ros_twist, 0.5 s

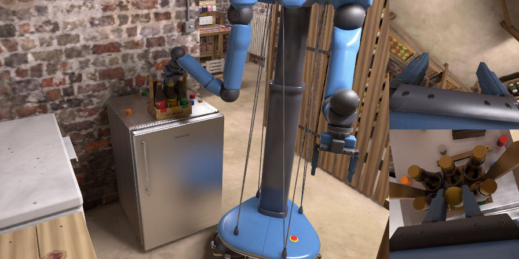R -50 -611 1049, -42 -40 -82, -68 74 -1, 33. L 620 217 1049, 23 0 -97, 0 100 0, 94. Base. Camera 1569 129 1626, -84 -31 -44, -34 94 -1

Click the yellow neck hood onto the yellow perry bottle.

right_twist: {linear: {x: -0.003, y: -0.002, z: 0.042}, angular: {x: 0.00, y: 0.00, z: 0.00}}
right_gripper: {position: 0.000}
left_twist: {linear: {x: 0.000, y: 0.000, z: 0.000}, angular: {x: 0.00, y: 0.00, z: 0.00}}
left_gripper: {position: 0.094}
cmd_vel: {linear: {x: 0.000, y: 0.000}, angular: {z: 0.000}}
